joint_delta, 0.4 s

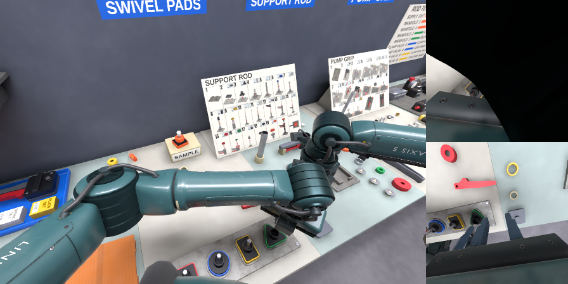R joints 72 76 -83 127 -98 84 -140, 341 -302 110, -2 2 -100, 18 -98 -2, 35. L joints 70 -23 -92 81 -122 87 -122, 296 -236 90, 19 -15 -97, -72 -70 -3, 8. Torso joints 383. Base. Camera 112 -20 540, 74 -18 -65, -23 -97 0

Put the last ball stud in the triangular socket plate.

R496497494510482499511500 L492495512478496504481492 T501 B500500500
